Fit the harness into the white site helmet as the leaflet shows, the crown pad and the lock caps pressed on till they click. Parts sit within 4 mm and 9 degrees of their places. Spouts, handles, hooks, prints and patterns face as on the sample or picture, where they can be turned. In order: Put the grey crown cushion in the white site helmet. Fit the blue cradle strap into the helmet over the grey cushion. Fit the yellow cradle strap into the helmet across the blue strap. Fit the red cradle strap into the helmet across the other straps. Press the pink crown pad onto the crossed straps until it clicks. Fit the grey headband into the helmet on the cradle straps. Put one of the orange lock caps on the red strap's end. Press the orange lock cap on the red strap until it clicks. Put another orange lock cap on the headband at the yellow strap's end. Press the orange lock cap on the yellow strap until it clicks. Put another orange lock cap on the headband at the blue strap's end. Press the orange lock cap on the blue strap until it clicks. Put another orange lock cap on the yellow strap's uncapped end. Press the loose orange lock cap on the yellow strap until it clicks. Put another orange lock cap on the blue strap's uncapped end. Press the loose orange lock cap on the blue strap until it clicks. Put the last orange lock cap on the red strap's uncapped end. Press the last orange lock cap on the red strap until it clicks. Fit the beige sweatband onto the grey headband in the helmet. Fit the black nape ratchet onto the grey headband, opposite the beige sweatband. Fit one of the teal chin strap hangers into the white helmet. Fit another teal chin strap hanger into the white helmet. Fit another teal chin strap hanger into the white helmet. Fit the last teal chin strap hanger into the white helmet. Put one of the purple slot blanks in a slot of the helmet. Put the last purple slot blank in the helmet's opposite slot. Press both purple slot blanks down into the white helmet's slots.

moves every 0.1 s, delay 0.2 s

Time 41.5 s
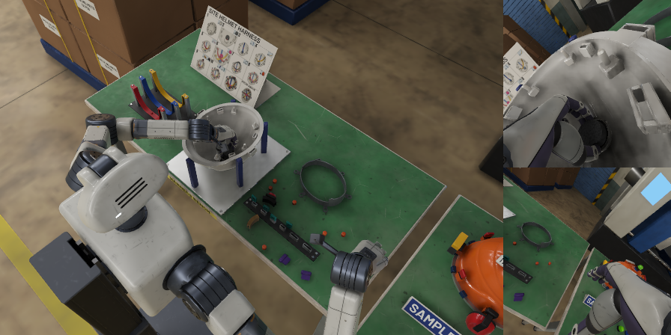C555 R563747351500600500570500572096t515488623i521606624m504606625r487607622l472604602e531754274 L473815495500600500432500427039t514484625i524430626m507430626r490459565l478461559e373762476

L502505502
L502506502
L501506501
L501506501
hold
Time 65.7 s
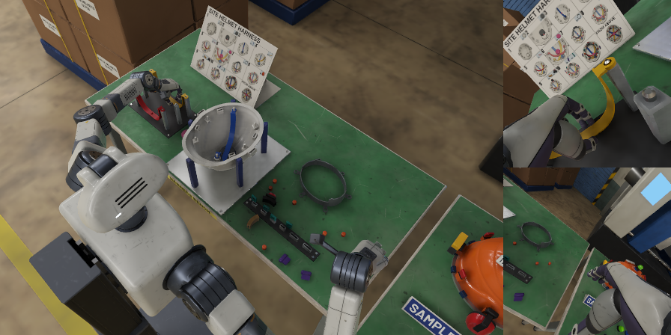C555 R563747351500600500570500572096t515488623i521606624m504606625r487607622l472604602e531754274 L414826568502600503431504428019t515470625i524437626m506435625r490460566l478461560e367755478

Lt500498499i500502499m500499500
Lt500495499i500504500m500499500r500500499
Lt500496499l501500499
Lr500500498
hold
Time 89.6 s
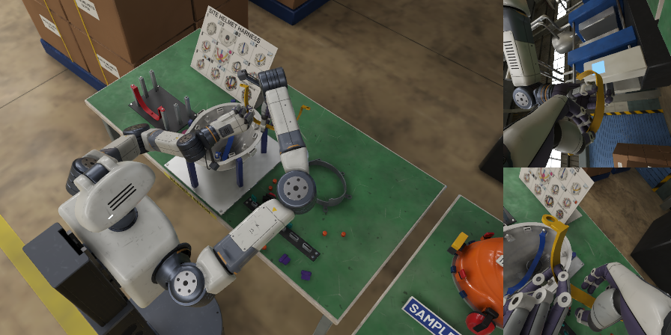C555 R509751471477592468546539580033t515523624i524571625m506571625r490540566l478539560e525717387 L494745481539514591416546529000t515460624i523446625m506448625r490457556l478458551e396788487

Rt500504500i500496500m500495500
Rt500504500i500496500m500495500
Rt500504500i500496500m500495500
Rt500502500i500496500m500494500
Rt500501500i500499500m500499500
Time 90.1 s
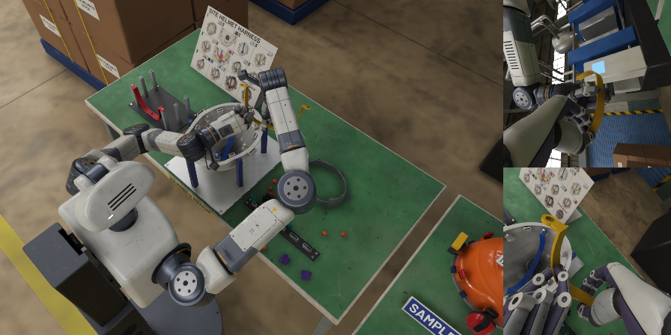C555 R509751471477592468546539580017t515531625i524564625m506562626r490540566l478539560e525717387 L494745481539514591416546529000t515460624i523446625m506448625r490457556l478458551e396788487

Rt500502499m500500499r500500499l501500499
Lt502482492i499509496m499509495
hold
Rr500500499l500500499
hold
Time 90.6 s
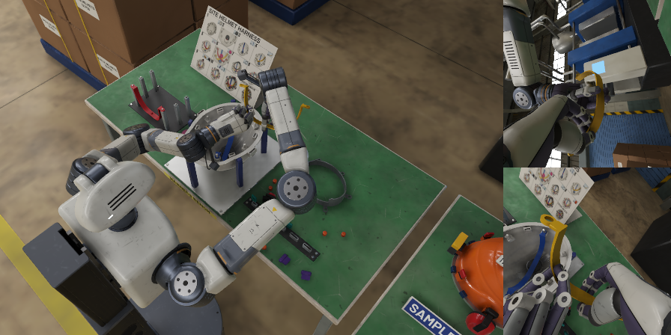C555 R509751471477592468546539580014t515532624i524562625m506560625r490540566l479539559e525717387 L494745481539514591416546529000t515460624i523446625m506448625r490457556l478458551e396788487

Rt500501500
hold
Rt500501500m500499500
Rt500498500i500502500m500502500
Rt500496500i500505500m500505500
Rt500493500i500506500m500509500r500500501l500500501
Rt500495500i500504500m500507500
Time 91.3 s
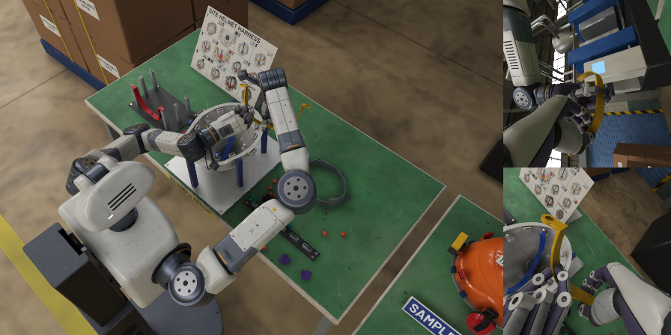C555 R509751471477592468546539580016t515531624i524563625m506561626r490540565l479539558e525717387 L494745481539514591416547529000t515460623i524446625m506448625r490457556l478458551e396788487

hold
Rm500501500
hold
Rm500499500
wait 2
R501498500497498500500
R501497501495496499500
R501496501494495499500
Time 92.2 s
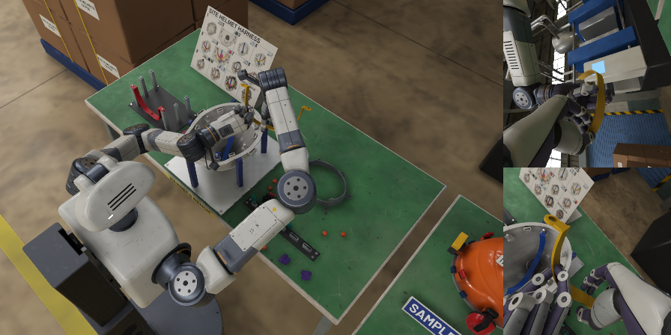C555 R509751471477592468546539580028t515526624i524568625m506568626r490540566l479539559e525717387 L494745481539514591416546529000t515460623i524446625m506448625r490457556l478458551e396788487

R501497502495496499500
hold
hold
hold
hold
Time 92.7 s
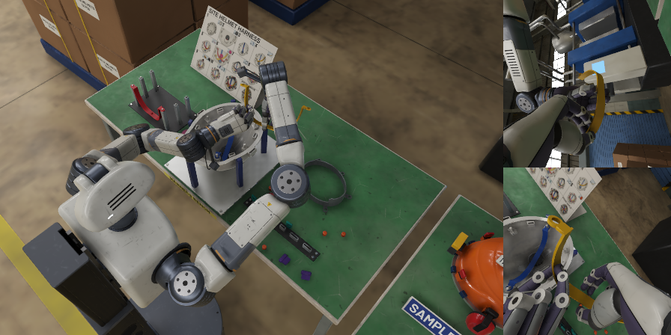C555 R510750471480590460542545579028t515526624i524568625m506568626r490540566l479539559e521716391 L493745481539514591416546529000t515460623i524446625m506448625r490457556l478458551e396788487

hold
Rt500505500i500495500m500495500 Lt501482493m500509496
R500500500501500499500
Rt500505500i500494500m500494500
Rt500504500i500494500m500494500
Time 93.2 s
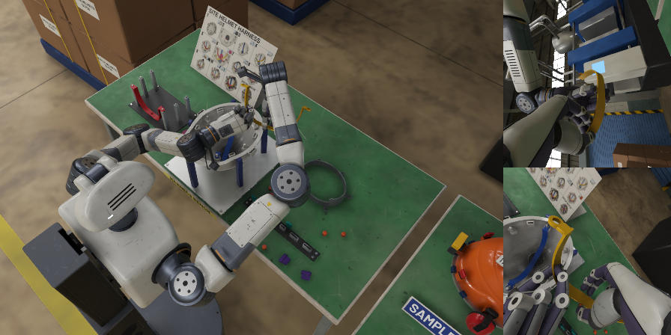C555 R510750471480590460542544579023t515528624i524566626m506566626r490540566l479539559e521716391 L494745481539514591416546529000t515460623i524447625m506448626r490457556l478458551e396788487

Rt500504500i500494500m500494500
Rt500504500i500494500m500494500
Rt500504500i500494500m500494500 Lt502482493m498510494
Rt500504500i500494500m500494500
Rt500505500i500494500m500495500
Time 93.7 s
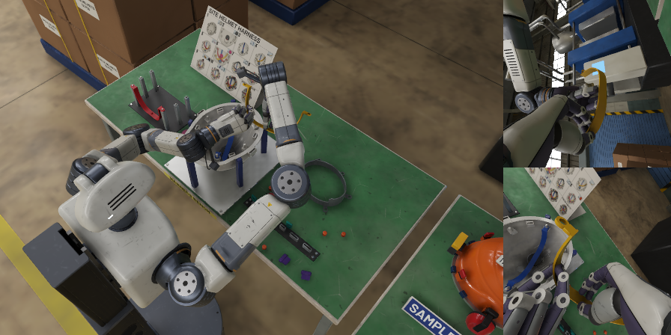C555 R510750471481590461542543580008t515534624i524557626m506557626r490540566l479539559e522716391 L494745481539514591416546529000t514460624i524447625m507447626r490457556l478458551e396788487

Rt500505500i499498499
Rt500501499i499498498m500500499
Ri499498498r500500499
Rt500502499i500498499m500499499l500500499
hold
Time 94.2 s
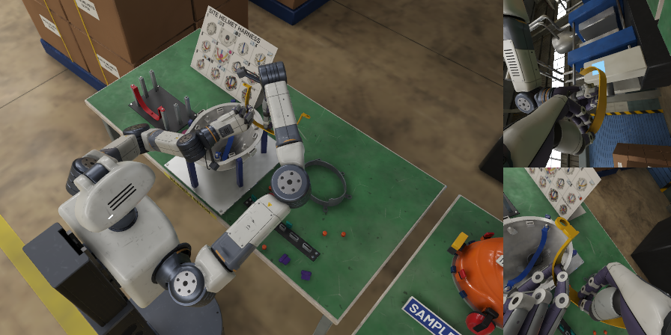C555 R510750471481590461542543580000t515539624i523551626m506551625r490540566l479539559e522716391 L494745481539514591416546529000t514461624i524448625m505448625r490457556l478458551e396788487

hold
Rt500500501i500501500m500501500 Lt505473487i497512495m500514492
Rt500494501i501508501m500507501l501500500 Lt506469485i496514494m500516491
Rt500489501i501515501m500515501r500500501l501500501 Lt506469484
Rt500487500i500512500m500515500
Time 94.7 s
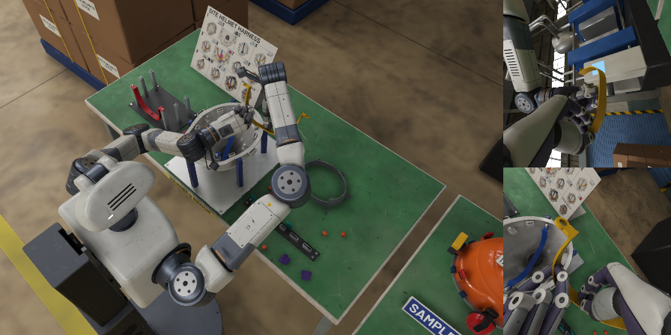C555 R510750471481590461542543580000t515539624i524551625m506551625r490540565l478539558e522716391 L494745481539514591416546529000t514461624i524448625m505448625r490457556l478458551e396788487

Ri500512500r500500501 Lt506469484
Ri499510499
Ri499506499m500502500
Ri500501500
Ri500498500
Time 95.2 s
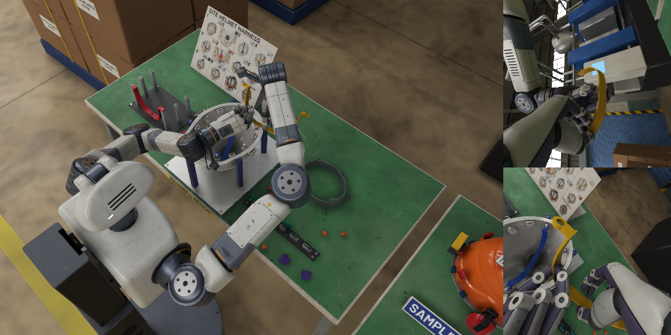C555 R510750471481590461542543580028t515526625i524569625m506567625r490540566l479539559e522716391 L494745481539514591416546529000t514460623i523448625m505448625r490457556l478458551e396788487

hold
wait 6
R499502500502501502500t500502499i500501500e503498496
R498504500504503503500r500500499
R499504499505504503500t500502500r499500500
R499504499504503503500r500500499
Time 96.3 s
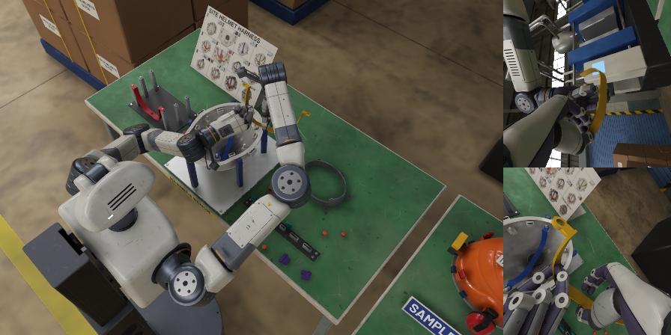C555 R510750471480590462542543580028t515526624i523568625m506568625r490540566l479539559e522716391 L494745481539514591416546529000t514460623i523448625m505448625r490457556l478458551e396788487

Rl500500499
hold
R499500500i500499500
Rm500499500
hold
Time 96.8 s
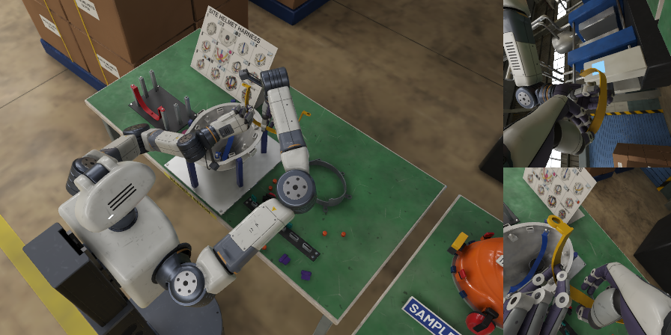C555 R509751471475591467544541580026t515528624i523569625m506568625r490540565l479539559e525717388 L494745481539514591416546529000t514460623i523448625m505448625r490457556l478458551e396788487

Ri500497500m500498500r500500501l500500501
Rt500501500i500501500m501500500
Rt500503500i500496500m500496500
R501500500501500500500t500501500i500501500m500499500
Ri500499500
R501501500t500501500m500499500
Rm500499500 Li497515493
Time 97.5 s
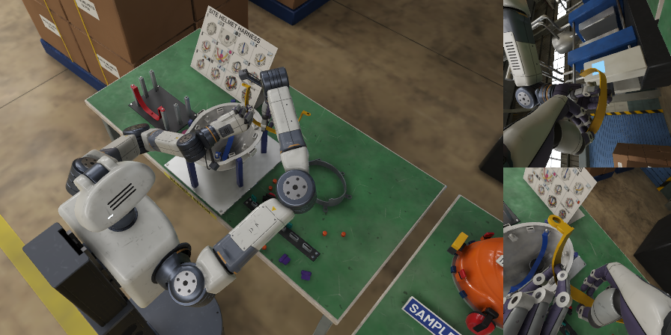C555 R509751471475591467544541580022t515529624i524566625m506565625r490540566l479539559e525717387 L494745481539514591416546529000t514460623i523448625m505448625r490457556l478458551e396788487

Rr500500499l500500499
Rr500501500l501500500
hold
hold
Rr500500499l500500499
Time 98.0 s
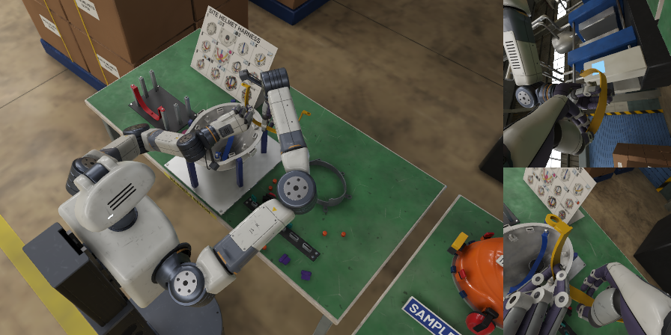C555 R509752471475591468544540580021t516530624i523567625m506564625r490540565l479539559e525717387 L494745481539514591416546529000t513460623i518448625m505448625r490457556l478458551e396788487

hold
Lt506470485
hold
hold
R499500499500501501500
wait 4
R500500501499500499500
R500499501499499499500
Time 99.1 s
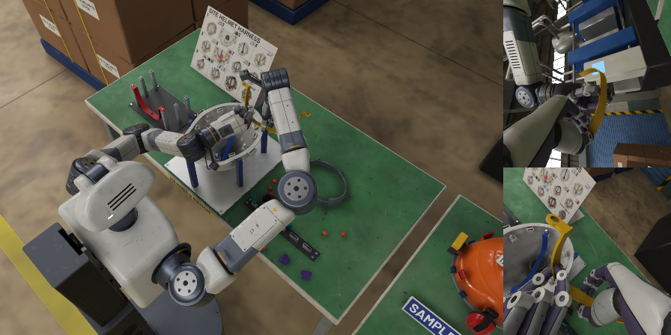C555 R509752471474591468544541580021t516530624i523567625m506564625r490540565l479539558e525717387 L494745481539514591416546529000t512460623i518448625m505448625r490457556l478458551e396788487

Lt505470485m500516490
hold
hold
Rt500502499m500499500
R500501499t500503499i500499500r500500499l500500499
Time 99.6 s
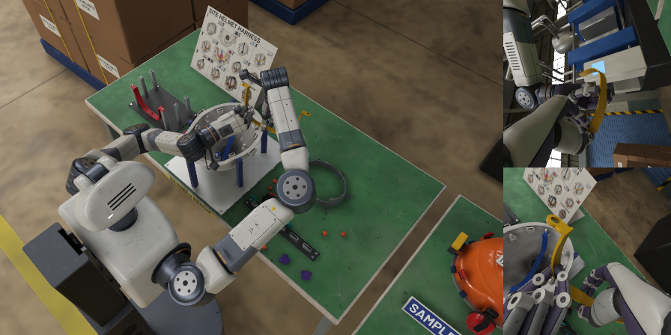C555 R509751471475591467544541580021t516530624i523567625m506564625r490540565l479539558e525717388 L494745481539514591416546529000t513460623i518448625m506448625r490457556l478458551e396788487

Rr500500498l500500498
hold
Rm500498499r499501498
hold
hold
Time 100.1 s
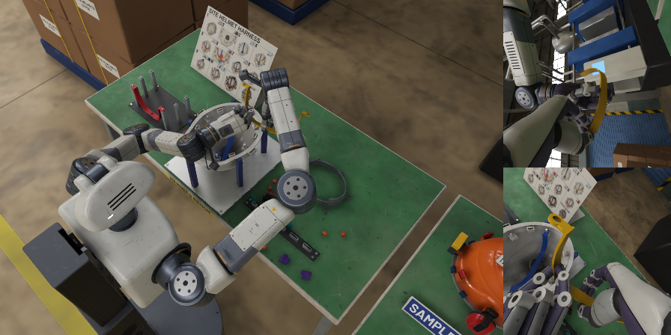C555 R509752471475591467544541580019t516531624i523566625m506565625r491540563l479539557e525717387 L494745481539514591416546529000t513460623i518448625m506448625r490457556l478458551e396788487

R501500501501501500500
hold
hold
hold
Lt502477490i502512495m499513493
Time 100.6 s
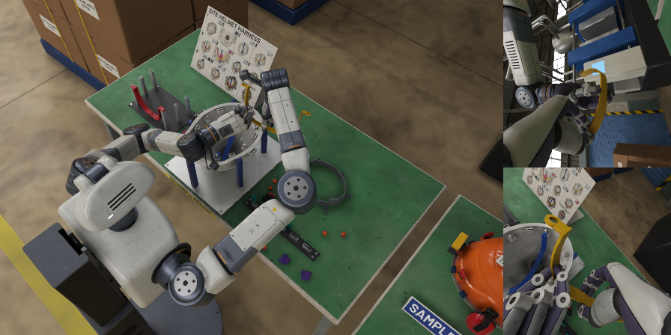C555 R509752471475591468544540580019t516531624i523566625m506564625r490541562l479539556e525717387 L494745481539514591416546529000t513460623i518448625m506448625r490457556l478458551e396788487

Lt501492497i501504498m500505498
Lt500501500i499499500m501499500
Lt500503500i498497500m501497500
Lt500504500i498495500m500495500
Lt501509500i501491500m500488499r500502504l501502502
Li502492501r500501504l500501503
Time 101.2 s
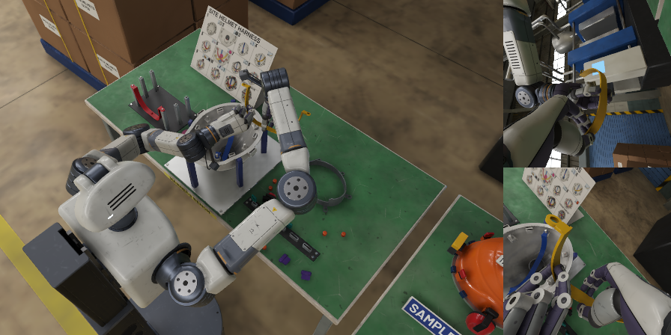C555 R509752471475591468544540580019t516531624i523566625m506564625r490541562l479539556e525717387 L494745481539514591416546529002t513463624i519446625m506446625r490457556l478458551e396788487

Lt502505501i504494501m501494500r500502507l500501504
Ll500501503
Li503499500r500500504l501502504
Lr500500502
Lr500500502l501501503
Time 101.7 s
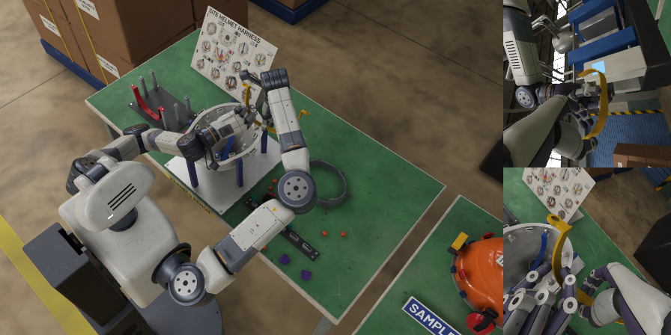C555 R509752471475591468544540580019t516531624i523566625m506564625r490541562l479539556e525717387 L494745481539514591416546529020t515471625i522436626m507436625r490460563l478460555e396788487

hold
Lr500500501
L498499495l500500501
L494498487
L490497478
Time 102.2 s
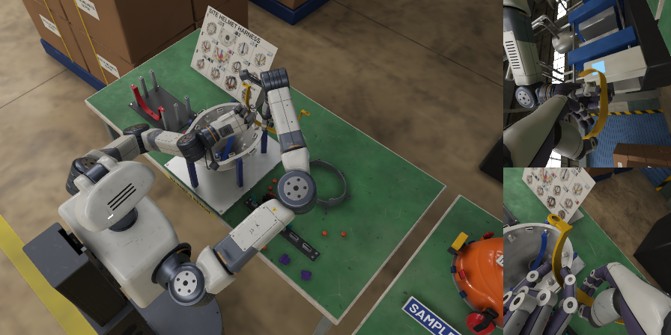C555 R509752471475591468544540580019t516531624i523566625m506564625r490541562l479539556e525717387 L494745481539514591416546529020t515471625i524436626m507436625r490460565l479461559e396788487

L488496473
L487496476
L487497484499499501500
L485498499496497502500
L482499516493495503500
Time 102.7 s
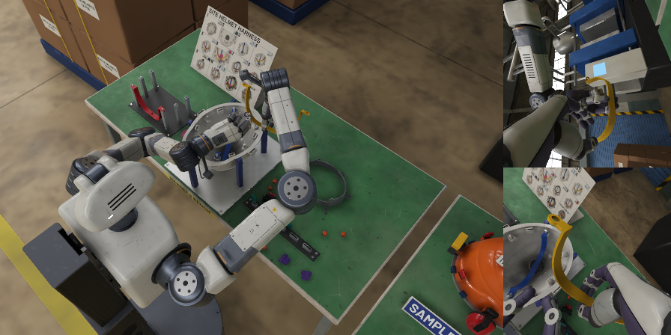C555 R509752471475591468544540580019t516531624i523566625m506564625r490541562l479539556e525717387 L489743471540514591416546529020t515471625i524436626m507436625r490460566l479461559e400790484

L478499532490494504500e482491511
L475500541487493505500e475489515
L473500545486493505500
L472501545486492505500
L471501544485492504500
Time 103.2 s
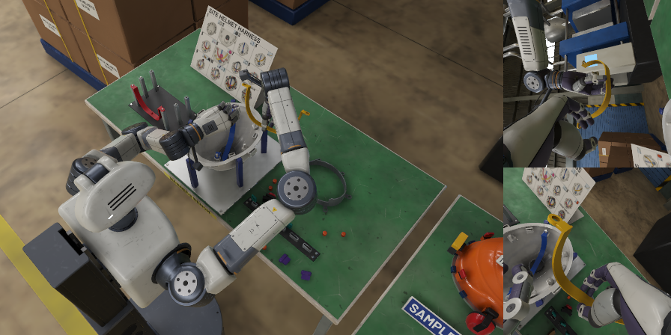C555 R509752471475591468544540580019t516531624i523566625m506564625r490541562l479539556e525717387 L478743482530530590412545515020t515471625i524436626m507436625r490460566l479461559e396787487

L468501543484491504500
L466502542483491504500
L463503540483491504500
L462503536483491503500
L461503533483490503500
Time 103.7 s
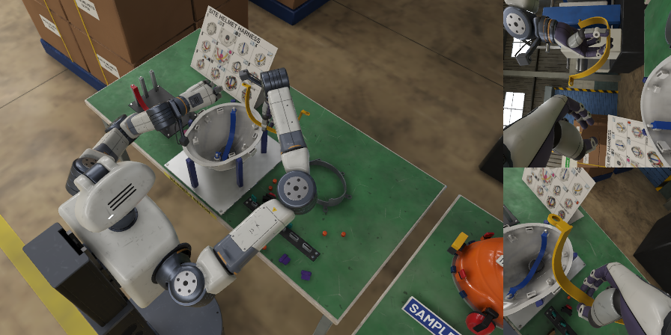C555 R509752471475591468544540580019t516531624i523566625m506564625r490541562l479539556e525717387 L464745500517552584409540494020t515471625i524436626m507436625r490460566l479461559e382783491

L461504531482490503500
L461504531482491502500
L460504531482491501500
L460504531482491500500e474492500
L460505531482490500500e466485500
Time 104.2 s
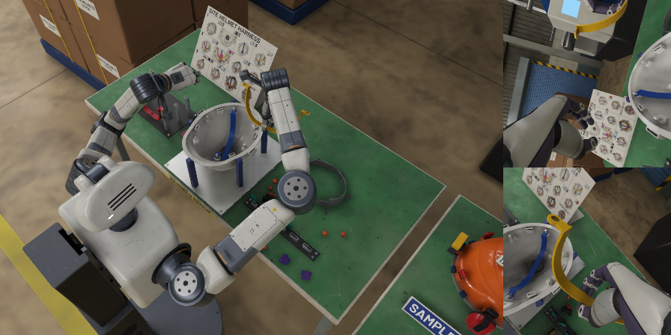C555 R509752471475591468544540580019t516531624i523566625m506564625r490541562l479539556e525717387 L444748516503575566410531469020t515471625i524436626m507436625r490460566l479461559e370780492

L459505532482490500500e458478499
L459505532482490499500e459477497
L459504532482491498500
R500500500 L459505532482491498500e472485495
L460506532483491498500e474483495
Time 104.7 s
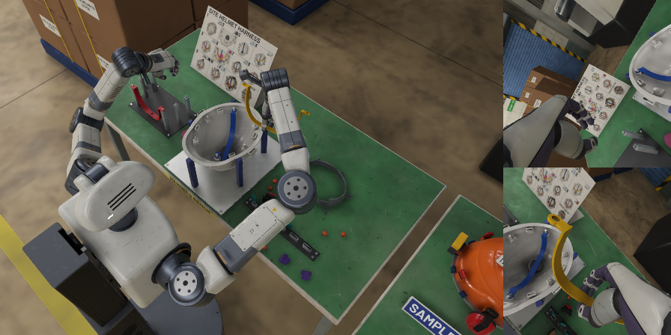C555 R509752471475591468544540580019t516531624i523566625m506564625r490541562l479539556e525717387 L422751531495593537418518446020t515471625i524436626m507436625r490460566l479461559e353772491

L460505531483491497500e477485495
L460505530484491496500e487490497
L466504526486492496500
L474504521489494497500
L484503513493496499500
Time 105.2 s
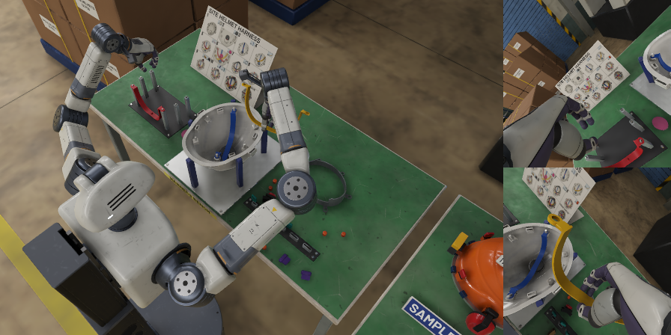C555 R509751471475591468544540580019t516531624i523566625m506564625r490541562l479539556e525717387 L402754544498600509428505431020t515471625i524436626m507436625r490460566l479461559e342766489

L493501506
L498500501
hold
hold
R498493501501498500500
R495487503502496499500
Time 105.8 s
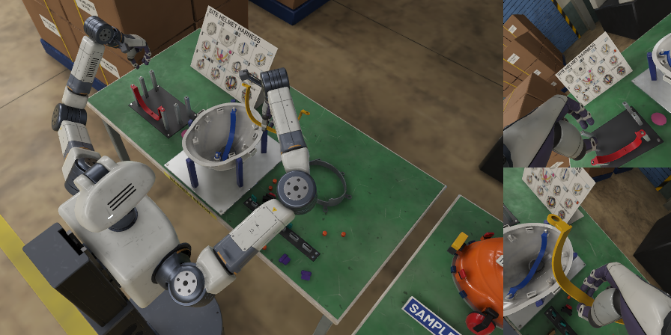C555 R509752471475591468544540580019t516531624i523566625m506564625r490541562l479539556e525717387 L396755548500600500431500427020t515471625i524436626m507436625r490460566l479461559e341764489

R489491507503494498500
R481502512504492497500
R472518519505488497500
R466529523507484496500
R464537524508482497500e496518513
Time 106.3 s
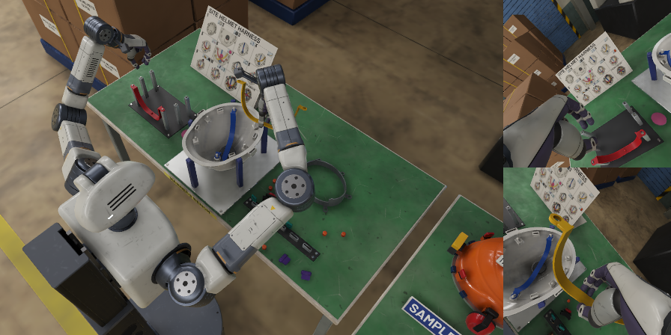C555 R505749473479593470539536585019t516531624i523566625m506564625r490541562l479539556e524716389 L396754548499600500431500427020t515471625i524436626m507436625r490460566l479461559e341764489

R465539523509482497500e496519513
R467541522510483497500e497522512
R467544521510482498500e497526512
R470545520510482499500
R472548518510482499500
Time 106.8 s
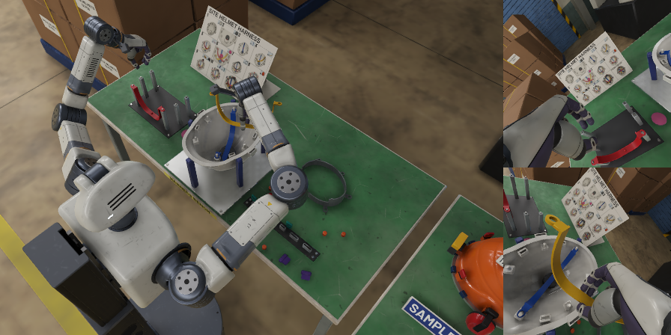C555 R489766485492597478515523596019t516531624i523566625m506564625r490541562l479539556e521725395 L396755548499600500431500427020t515471625i524436626m507436625r490460566l479461559e341764489

R476550515510482500500
R480552512510482500500
R485553509510483501500e502539499
R490551506509484501500e502536497
R495542503507488502500e503530494
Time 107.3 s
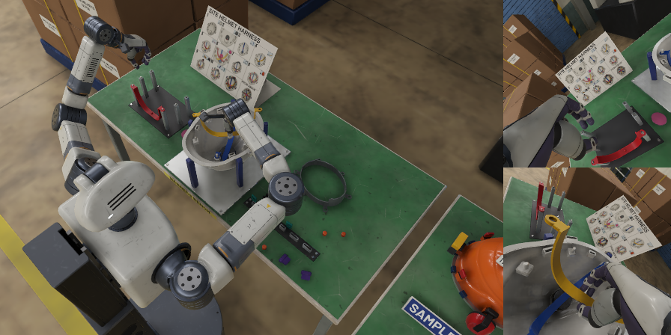C555 R477787493497600491488509599019t516531624i523566625m506564625r490541562l479539556e520741399 L396755548499600500431500427020t515471625i524436626m507436625r490460566l479461559e341764489

R499530501505492501500e502523495
R501516500503496501500e502512496
hold
hold
hold
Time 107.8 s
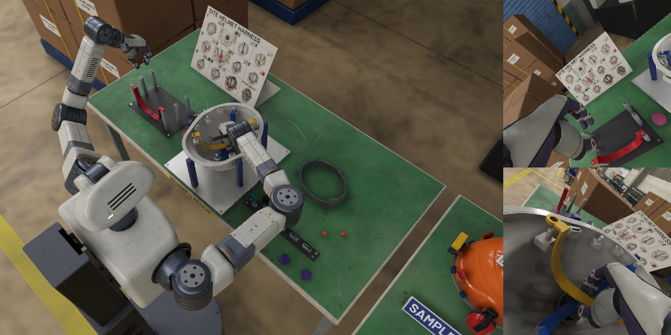C555 R474808495496600503467496594019t516531624i523566625m506564625r490541562l479539556e521754398 L396755548499600500431500427020t515471625i524436626m507436625r490460566l479461559e341764489

R500501500
R500504500
R500506500499500501500
R500506500
R500506500
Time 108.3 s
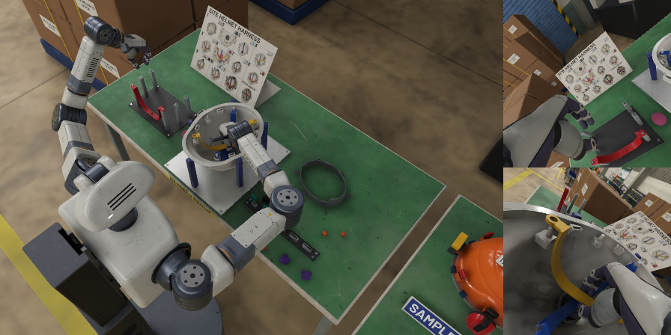C555 R474808495496600503467496594019t516531624i523566625m506564625r490541562l479539556e521754398 L396755548499600500431500427020t515471625i524436626m507436625r490460566l479461559e341764489

R500506500
R500507500
R500506500
R500506500
hold
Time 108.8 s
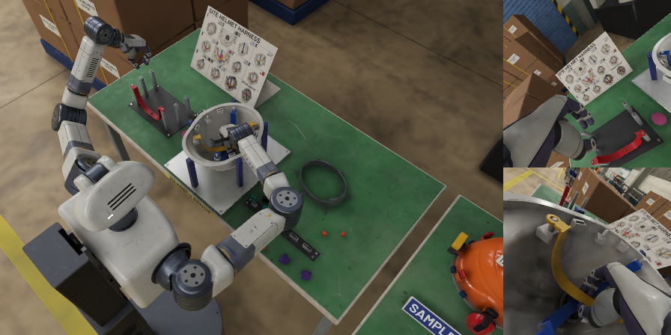C555 R474811495495600502467496594019t516531624i523566625m506564625r490541562l479539556e520756398 L396755548499600500431500427020t515471625i524436626m507436625r490460566l479461559e341764489

hold
hold
Rm500499500
Rt500501500m500499500
Rt500498500i500502500m500502500
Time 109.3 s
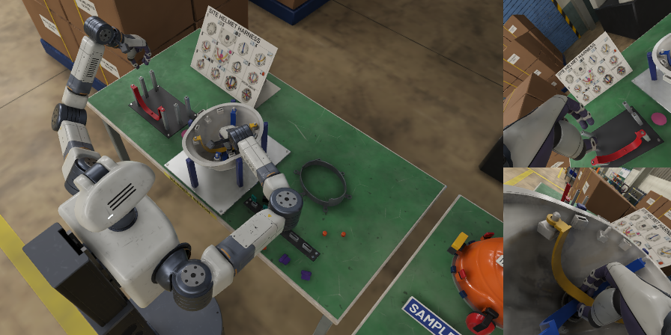C555 R474813495495600502467496594019t516531624i523566625m506564625r490541562l479539556e520757398 L396755548499600500431500427020t515471625i524436626m507436625r490460566l479461559e341764489

Rt500496500i500504500m500504500
Rt500494500i500505500m500505500
Ri500502500
hold
Rt500498500
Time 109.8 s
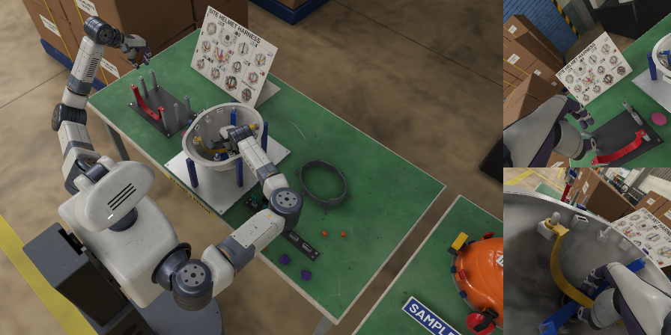C555 R474813495495600502467496594026t516528624i523569625m506568625r490541562l479539556e520757398 L396755548499600500431500427020t515471625i524436626m507436625r490460566l479461559e341764489

Rt500499500
hold
R500497500
R500487500
R501474499t500499500m500501500r500500501l500500501
R503460497500500499500t500498500i500501500r500500502l500500502
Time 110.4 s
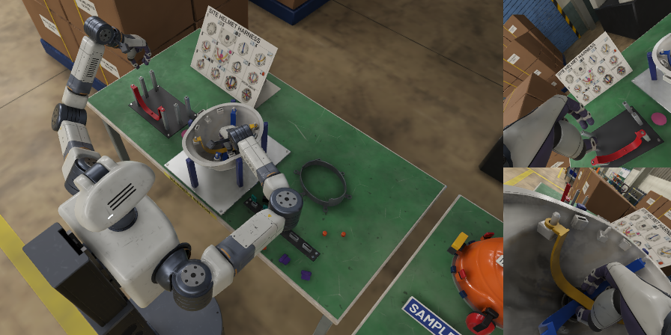C555 R474813495495600502467496594030t516525624i523569625m506570625r490541562l479539556e520757398 L396755548499600500431500427020t515471625i524436626m507436625r490460566l479461559e341764489

R506450494m500501500e508470496
R510446489r500500502
R515447483499500499500l501500501
R521450478r500500502
R526455473r500499501l501500501
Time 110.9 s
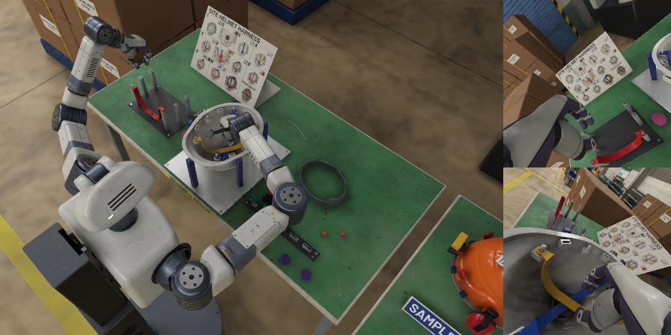C555 R476794493496600502467496594032t515523624i523570625m507571625r490541564l478539558e524746396 L396755548500600500431500427020t515471625i524436626m507436625r490460566l479461559e341764489

R530461469r500499501e521481468
R533466466499500499500e521483464
R535470463e520485462
R536475462
R537478461
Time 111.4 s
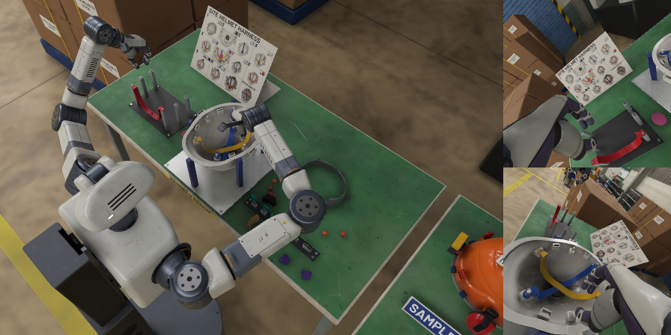C555 R489773480497600502467497594032t515523624i523570625m507571625r490540566l479539559e533736382 L396755548500600500431500427020t515471625i524436626m507436625r490460566l479461559e341764489

R538479461499500499500
R538480460
R538480460e510494460
R538481460
R538480460499500499500
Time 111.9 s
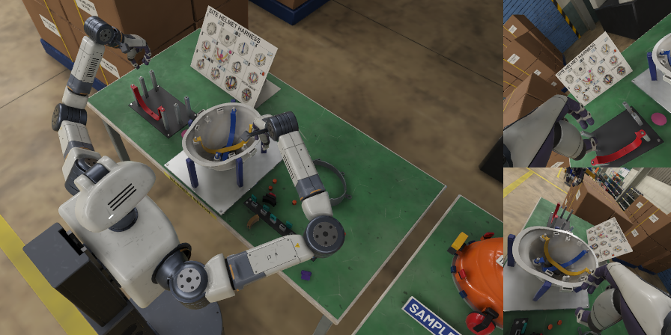C555 R507761461499600501467498594032t515523624i523570625m507571625r490540566l479539559e542734363 L396755548500600500431500427020t515471625i524436626m507436625r490460566l479461559e341764489

R537481461
R533482465
R526486473
R518490482e500496485
R509496491
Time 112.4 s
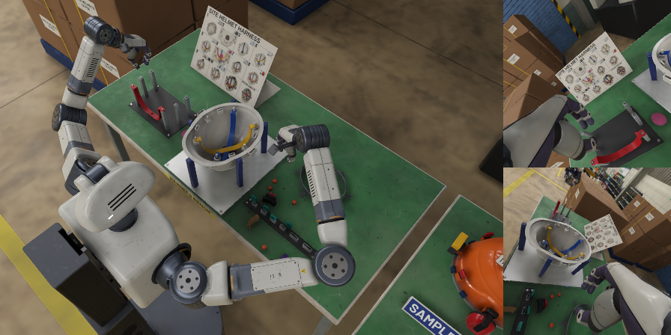C555 R524753444500600501467499594032t515523624i523570625m507571625r490540566l479539559e545733345 L396755548500600500431500427020t515471625i524436626m507436625r490460566l479461559e341764489

hold
hold
hold
R500499500 L500499500
R500495500e500494501 L500495500e500495499
R500487500e500487501 L500488500e499488499
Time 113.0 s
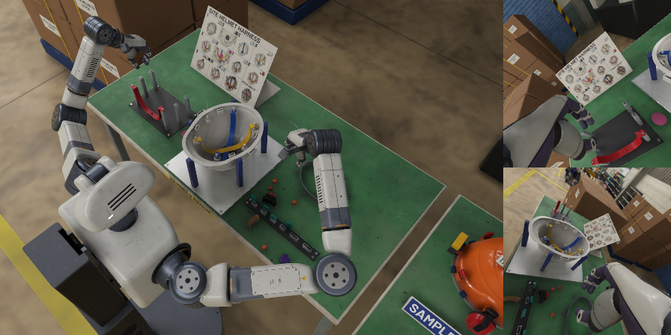C555 R530750438500600500467499594033t515523624i523570625m507571625r490540566l479539559e545732340 L396755548499600500431500427020t515471625i524436626m507436625r490460566l479461559e341764489

R500479500e500479501 L500479500e500480500
R500473500e500475502 L500473500e501475501
R500470500e500472502 L500469500e502472502
R500473500e500474501 L500473500e500474500
R500475500e500474501 L500475500e500475500
